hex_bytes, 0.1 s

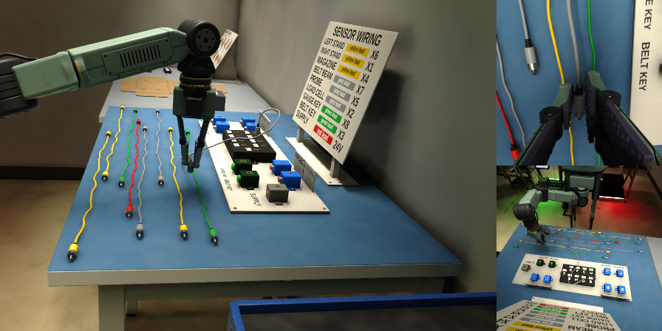R -93 323 983, -1 100 2, 100 1 9, 12. Base. Camera 397, 3 32 95, 100 -9 0

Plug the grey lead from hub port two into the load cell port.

81E87975F7D78D88EDFF2800800800
